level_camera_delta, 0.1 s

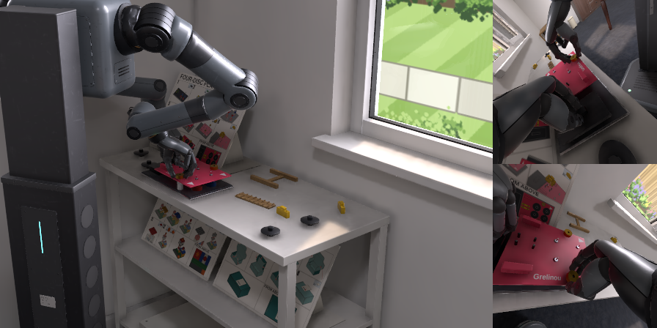R -205 783 2067, 0 100 0, 98 0 18, 22, tips 16 27 123, 25 66 125, 6 66 125, -14 43 56. L -260 801 2238, 0 100 0, -63 1 77, 8, tips 17 -33 123, 24 -58 125, 6 -58 125, -14 -43 56. Base. Camera 849, 0 34 94, 100 0 0

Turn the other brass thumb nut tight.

R501499501500457500504t500497500i500501500m500501500r500500500 L499504501500500500492t502482494i499511496m500508497r500500500 B500500500
